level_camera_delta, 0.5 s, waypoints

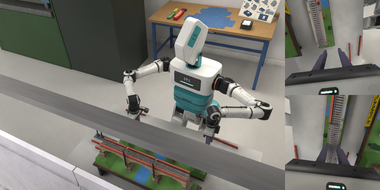R -135 1260 1144, 0 100 1, -48 1 -88, 35. L 303 1222 963, 0 100 0, 48 0 88, 48. Base. Camera 1444, -5 64 76, 100 8 0

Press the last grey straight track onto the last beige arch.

R501511499499500501491 L500500500 B500500500
